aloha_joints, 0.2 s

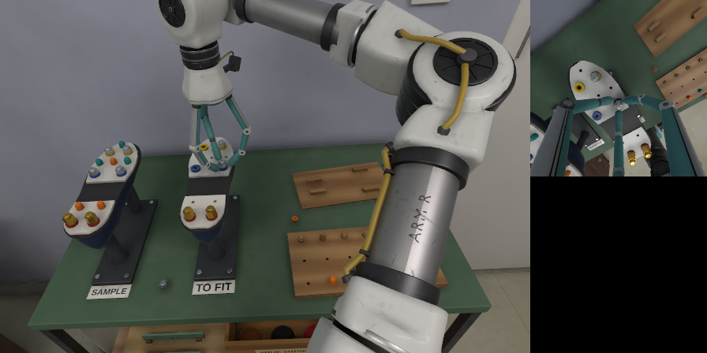R joints 140 31 -100 86 -64 99 27, 593 -72 180, 0 0 -100, -89 -46 0, 24, tips 0 -19 199, 16 9 199, -15 9 199. Torso joints 127. Base. Camera 87 -177 590, 74 3 -67, -2 -100 -6
[2.451, 0.544, -1.746, 1.497, -1.117, 1.723, 0.471, 0.13, 0.000, -0.019, 0.199, 0.016, 0.009, 0.199, -0.015, 0.009, 0.199, 0.127, 0.000, 0.000, 0.000]

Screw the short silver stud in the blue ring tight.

[2.396, 0.547, -1.663, 1.492, -1.164, 1.769, -0.163, 0.14, 0.000, -0.019, 0.199, 0.016, 0.009, 0.199, -0.015, 0.009, 0.199, 0.127, 0.000, 0.000, 0.000]
